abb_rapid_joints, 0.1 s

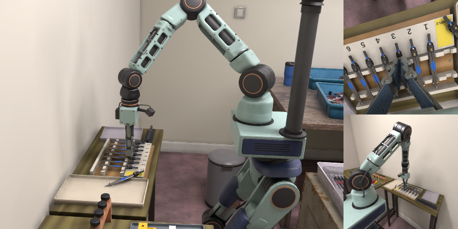R joints 28 43 39 112 -42 40 38, 484 25 856, 0 0 -100, 2 100 0, 3. Torso joints 366. Base. Camera 300 1355 1471, 2 -94 -33, -100 -3 4
MoveAbsJ [27.7,42.8,38.8,112.0,-41.8,39.9,38.3], vmax, fine, tool0;
g_MoveTo 2.5;
Set_torso [366.4];
Set_base [0.0,0.0,0.0];

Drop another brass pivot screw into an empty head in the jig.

MoveAbsJ [27.4,43.2,38.4,112.0,-42.2,39.5,38.5], vmax, fine, tool0;
g_MoveTo 0.0;
Set_base [0.2,0.0,0.0];
